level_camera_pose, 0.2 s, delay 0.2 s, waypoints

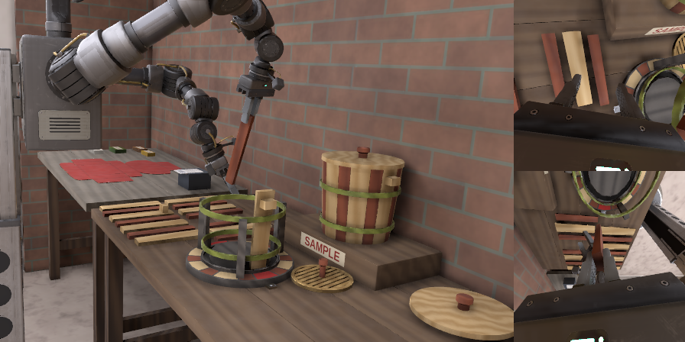R -18 131 1407, -22 96 20, -65 1 -76, 14. L -54 379 1557, 50 87 1, 17 -8 -98, 62. Base. Camera 1311, 1 20 98, 100 -6 0
R496533602478596520435501424014 L487595639550587501517492402062 B500500500

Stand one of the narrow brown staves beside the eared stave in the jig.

R503533589485598512488511401000 L495611634543587525551500414062 B500500501
